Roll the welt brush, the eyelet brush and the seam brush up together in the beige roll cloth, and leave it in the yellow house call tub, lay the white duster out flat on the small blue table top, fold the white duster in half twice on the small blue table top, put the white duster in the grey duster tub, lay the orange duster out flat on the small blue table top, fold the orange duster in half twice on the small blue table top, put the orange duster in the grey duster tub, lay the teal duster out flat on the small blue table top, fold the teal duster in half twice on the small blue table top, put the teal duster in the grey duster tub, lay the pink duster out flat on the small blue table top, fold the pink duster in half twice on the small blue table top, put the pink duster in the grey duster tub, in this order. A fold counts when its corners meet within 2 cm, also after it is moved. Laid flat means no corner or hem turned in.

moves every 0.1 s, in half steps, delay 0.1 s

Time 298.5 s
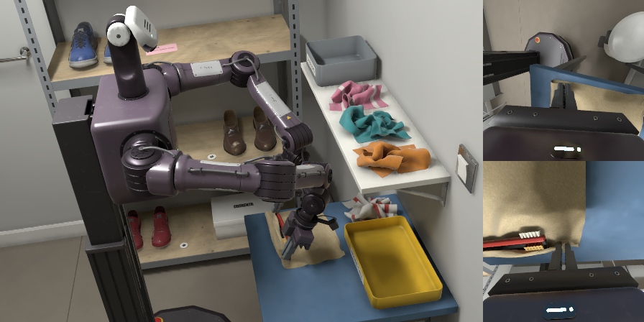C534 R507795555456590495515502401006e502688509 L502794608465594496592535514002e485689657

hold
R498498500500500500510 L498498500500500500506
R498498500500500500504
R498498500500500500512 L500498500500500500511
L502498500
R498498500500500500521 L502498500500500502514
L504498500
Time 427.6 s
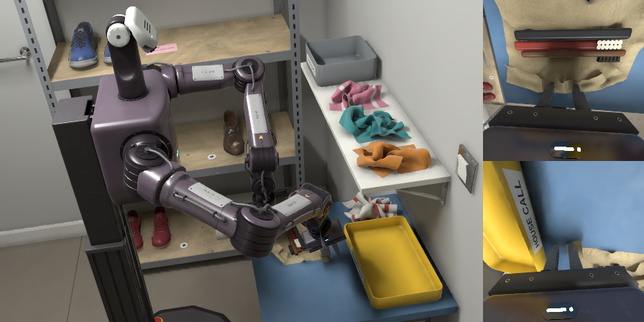C534 R542794554527594521405530489017e489699479 L495796580499600500514500401036e489686641

R493466493497500510503 L497462508500488498500
R490470497497500508500 L497468508498484500500e498480516
R488478501499500508505 L499476512500480500500
R484482500497498508500 L500482516500476500500
R478486499495498507500 L500484520500470500500
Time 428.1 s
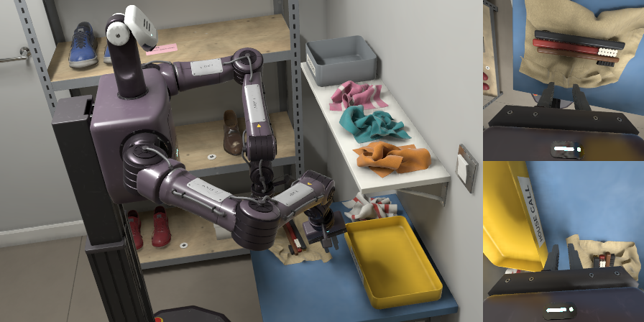C534 R540787553519596519403522488017e490694480 L495788583500600500531500405036e488682646

R474486501495500505500 L499484526500466500500
R472488501495500505507 L499486528500464500497
R472488499495498505500 L501488526500464500500
R472490499495498505500 L501490524500464500500
R472492499495498505500 L501492524500464500500
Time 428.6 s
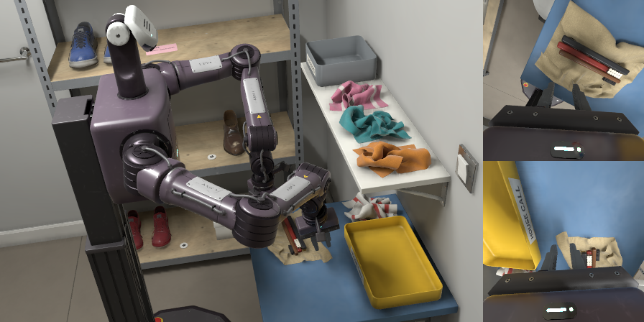C534 R533784552514598515402516486024e491693480 L495785589500600500561500421033e486682654

R472492501493498505500 L501494524500464500500
R472494501493500505500 L499494522500464500500
R472494501495498505503 L500494520500464500500
R472496501495498505500 L500494518500464500500e494500517
R474496501493498505500 L500496516500464500500e494500515
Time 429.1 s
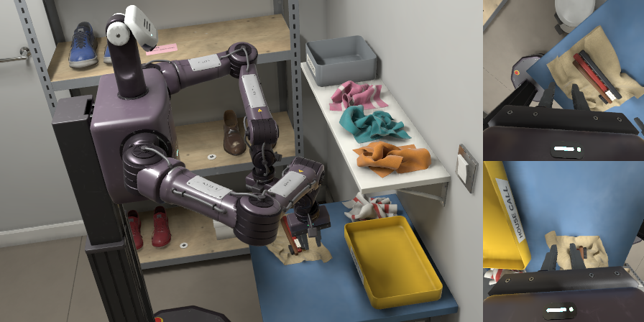C534 R526783552508599510402510484024e491692481 L496783595500600500585500447033e484683660

R474496501493498505500 L500496516500464500500e494502515
R474496501496498504500 L500496516500464500500
R474496499496498504500 L500496516500464500500
R474496499494498503500 L498496516500464500497
R476496501494498503500e510488515 L498498514500462500497
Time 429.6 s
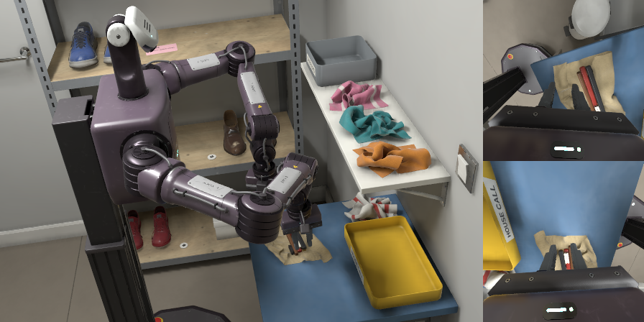C534 R519782552504600505402505482027e492692482 L496782599500600500598500479033e481684665

R476498501493498505500e511480513 L498498514500464500500
R476498501496498504500e510484517 L498498514500466500500
R478498499496498504503e507488511 L499498512500470500500
R484496500496498502500e507488511 L499498508500478500500
R488498501498498502500e507492513 L499498506500486500500
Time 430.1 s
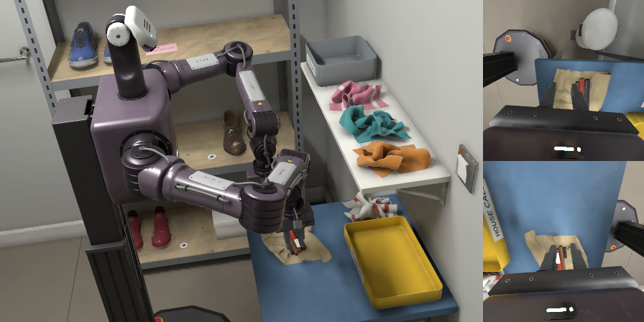C534 R514782552501600501402501480027e494687485 L497782602500600500600500509030e480685668

Re503496506
hold
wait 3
L498498500
R500498500 L500498500
R514500500500502500500 L514500502
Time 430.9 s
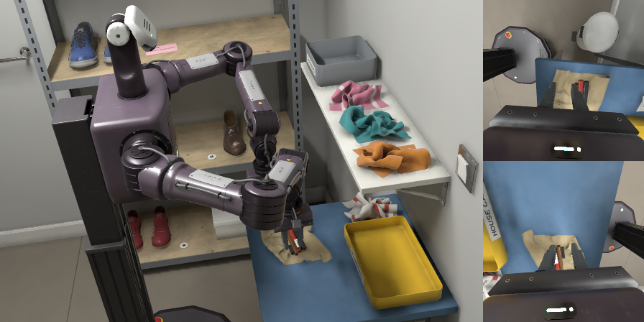C534 R513782552500600500402501479030e495687486 L497782603500600500599500512030e480685668

R532502502498504500497 L532502504
R552506502498506500500 L552504506
R566510504500508500500 L566508508
R564514504 L566510508502498500500
R554518502500502500500 L558514507
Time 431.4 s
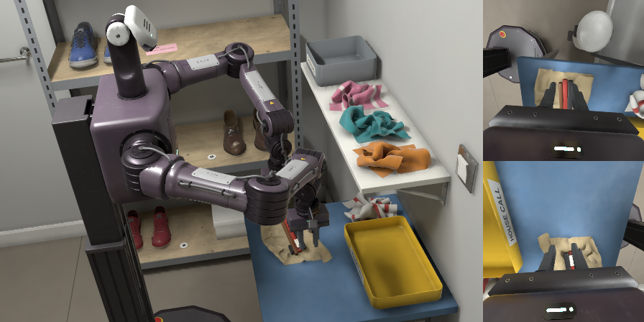C534 R528784553500600500401500484027e497688492 L512784604499600500599501512030e482686665

R546528501 L552526506
R538536500 L545536507
R524534501 L530536506
R510528501 L512532503e506512483
R502522500e503508512 L502524500
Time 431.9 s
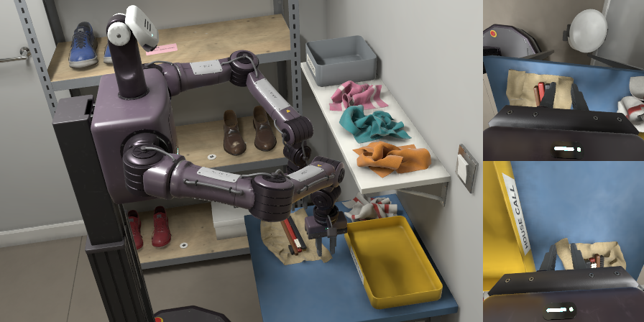C534 R537793553499600500401499485027e499692498 L522793606499600500599501512030e484690659

R498518500e503506512 L498518500
R498514500e503506512 L498514500
R498510500 L498510500
hold
L498502502
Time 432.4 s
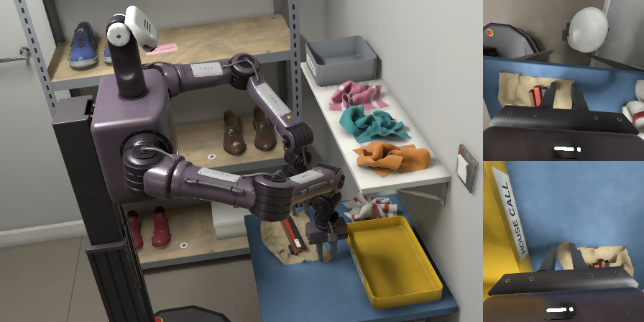C534 R537797553500600500401500485027e499693499 L522797605500600500599500512030e484692658

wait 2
R498498502500500500497
hold
R496500500
R496502500500502498500 L498500500498502498500
R498502502
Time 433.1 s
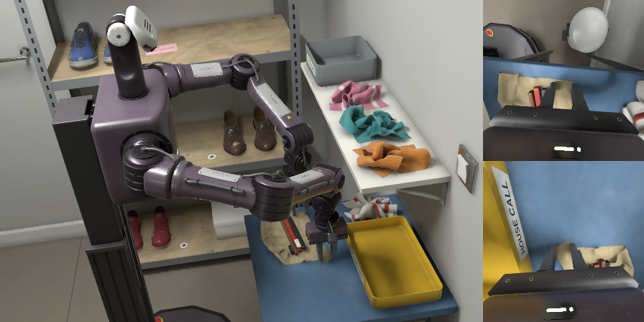C534 R537797553500600500401500485024e499693499 L522797606500600500599500512030e484692658

L496502502
hold
R498500500
R498502500500500500497 L498500500500500500494
R498502500
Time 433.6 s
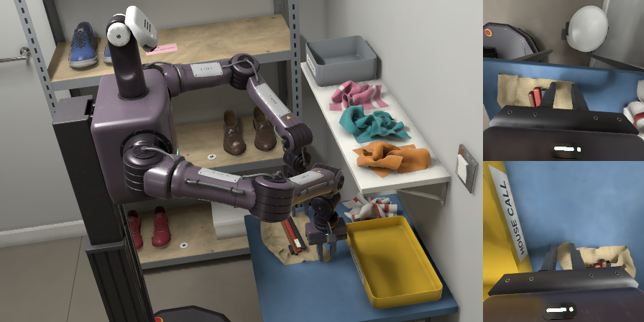C534 R537798553500600500401500485024e499694499 L522798606500600500599500512030e484692658

L498500500
R498500500
L498500500
hold
R496502500500500500495 L496502500500500500495
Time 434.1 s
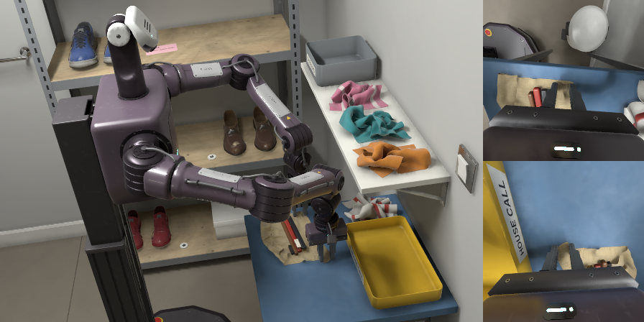C534 R537798553500600500401500485021e499694499 L522798606500600500599500512024e484692658

R494502499 L494500501
R490502499500500500496 L490500501500500500493
R488502499 L490502499
R488502499500500500494 L490500499500500500494
R490502499500500500494 L488502501500500500494
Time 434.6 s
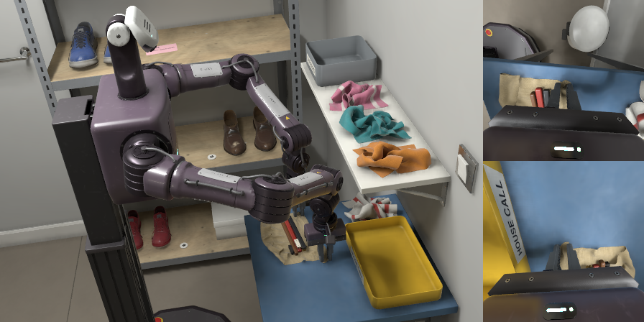C534 R536798553500600500401501485006e499694498 L521798605500600500599500512005e484692659

R490502499500500500495 L490502501
R488502499 L488502501
R490500499 L490502501500500500495
hold
R496502500
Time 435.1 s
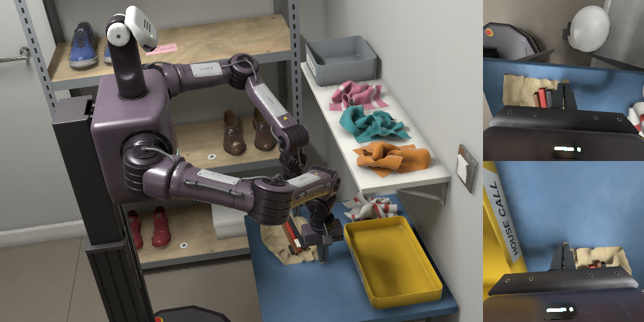C534 R534798553501600500401501485002e498694497 L519798605501600500599499512002e483693660

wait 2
R498496500 L500496502500500502500
R498488498500498498500 L506490503
R500480498503498494500 L510482503
R500474498505500495500 L508476503502500500500
R500468498505500495500 L504470502
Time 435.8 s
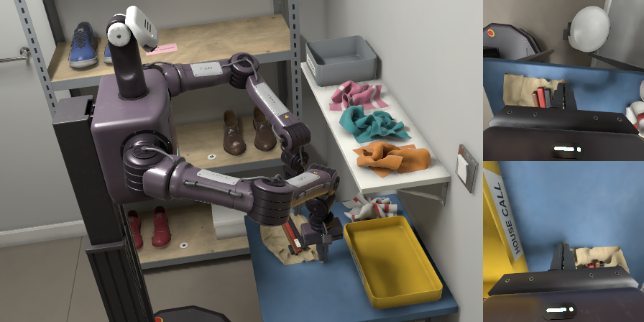C534 R534796552503600502401503485002e498692494 L521795606500600500599500512002e484691659

R500464498505500495500 L504468502
R500464500505500493500 L504466504
R498466500505498495500 L501466506
R498472498504500496500 L500474504
R498480500504500496500 L500482502
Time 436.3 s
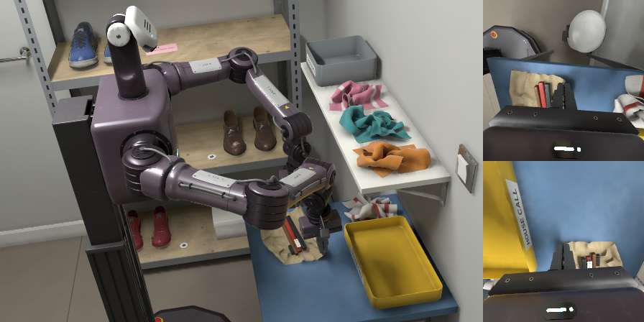C534 R535786552508599506402509484002e495689487 L522787607500600500599500512002e483687661

R498490500 L498490502
hold
hold
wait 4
R498500498
hold
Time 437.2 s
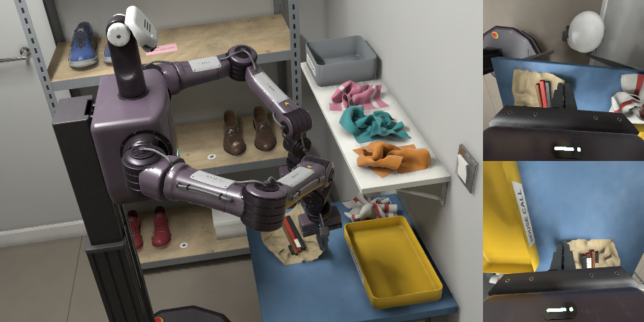C534 R535785552509599508402510484002e495688486 L522785607500600500599500511002e483686661

R498498500
hold
R496498502 L496498500
R490496501 L492496499500498500500
R480492498498500502500 L486494500
R470488496496500504500 L478492499498498500500
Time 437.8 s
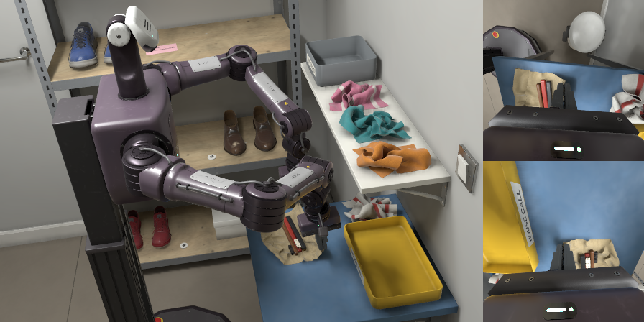C534 R533784551509599507402510484002e494688486 L521785607499600500599501512002e483686662

R462486498496498504500 L472492499498496500500
R460488499496498504500 L468492498500496500500
R460490497496500504500e502492502 L468494498500496500500
R462496496497500506500 L468498498500496500500e497496506
R466500496497498506500 L470500498
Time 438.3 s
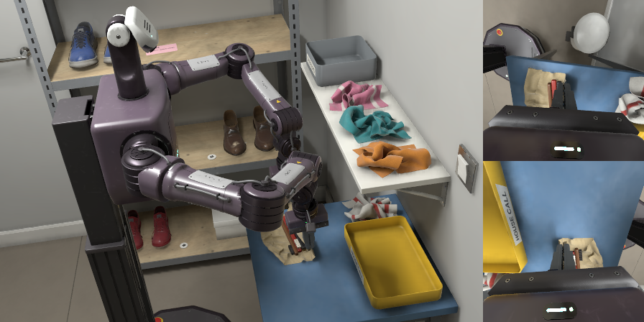C534 R523782551505600504402505483002e494686484 L513784606499600500599501516002e481686666

R466506496496498504500 L470502496500498500500
R466508498496498504500 L468506496500496500500
R468508498498498504500 L470508496500496500500
R472510497498498504500 L474510499
R480514498498500504500 L480512498500498500500
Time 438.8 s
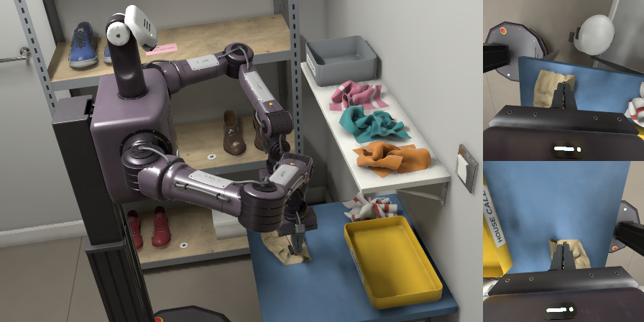C534 R515784550501600501402501481002e494687484 L505785605499600500598501518002e480687668

R486514498 L486514498
R490516499 L490516499
R492516499 L492516501
L494508501
hold
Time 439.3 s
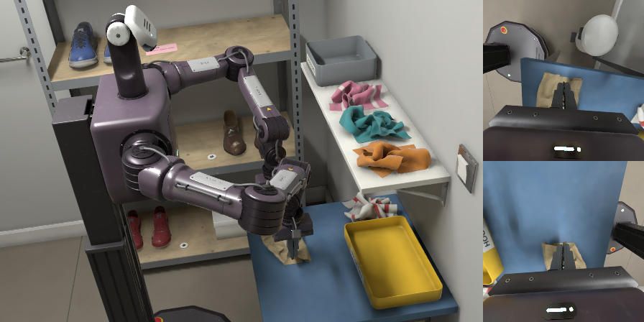C534 R513788549500600500402500482002e494689484 L503789605499600500598501519002e480689667

hold
hold
R498504500 L500504500
R500510500 L502510500500500498500
R500516502 L502514500
R498518502500498498500 L500516500
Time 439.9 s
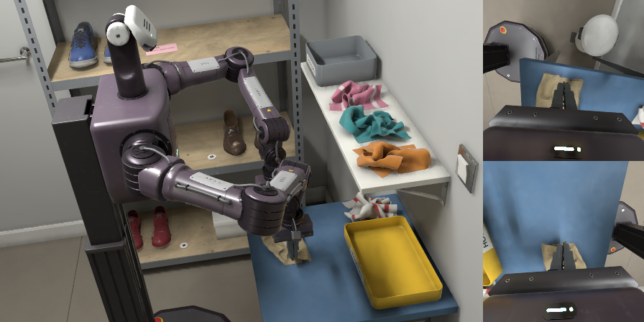C534 R513790549500600500402500482002e494691485 L503791605500600500598500519002e480690667

R498518500 L498516500
R496516500 L496514500
R492516501 L496514502
R490514501 L494514501
R492510499 L494510501
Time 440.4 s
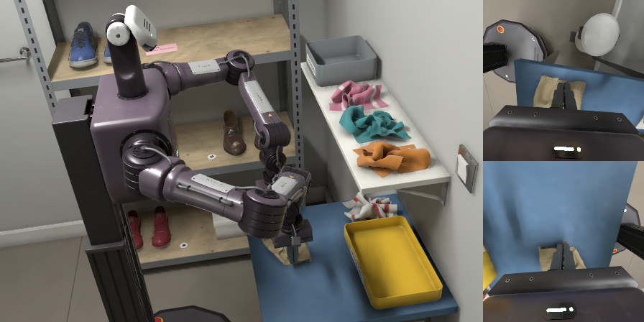C534 R512795549501600500402501481002e494693485 L503795605500600500598500519002e480693666

R494508499 L496506500
hold
hold
hold
R498498502500500500510 L498500502500502500510
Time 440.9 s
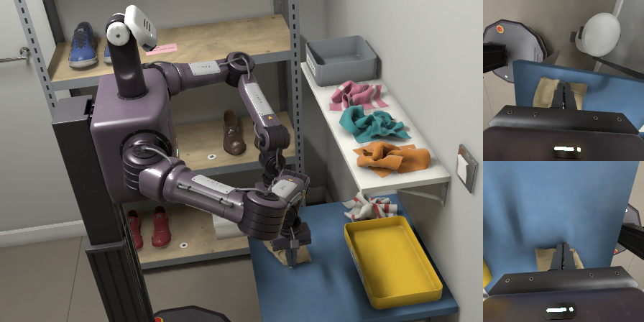C534 R511797549501600500402501481002e494694485 L503797605500600500598500519002e480694666

R498498502500500500507 L498500502500502500507
hold
R500500500500500502507 L500498500500500500508
hold
R500498500 L500498500500500500506
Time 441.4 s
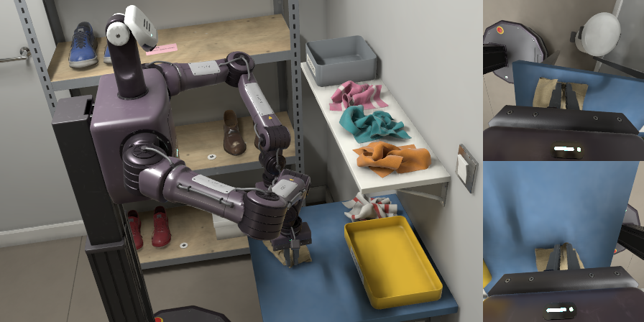C534 R511797549500600500402500481007e494694486 L503797605500600500598500518008e480694666

R500498500498502500506
R500496500498502500504 L500498502
R500494500 L500496502
R498488498 L500490502
R498480498 L498482502
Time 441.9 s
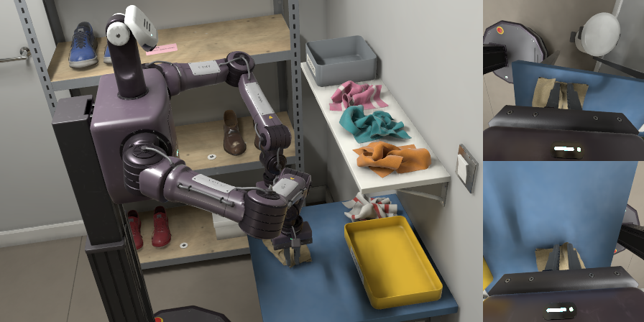C534 R512796549499600499402499482014e494693486 L504796605500600500598500518014e480693666

R496476498500500500504 L496476504500500500504
R494474499 L496476504
R491476505500496500505 L492478501500500498510
R480480520500492500500 L480480498500502498500e500486504
R470482535500488500506 L468482498500504500511
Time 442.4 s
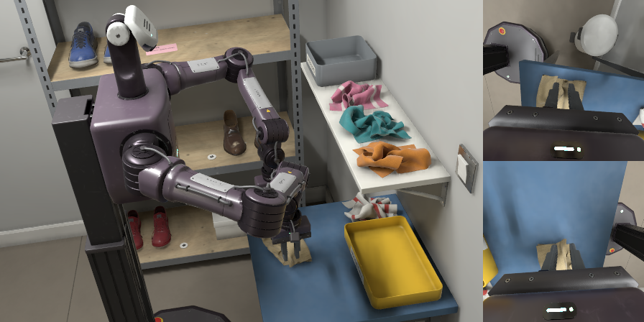C534 R510790551499600500402499479023e494691485 L501790605501600500598499517024e479690668

R469486537500488500500 L466486498500504500500
R474490529500490500500e512494522 L472490499500504500500
R484494516500494500500 L484494498
hold
hold
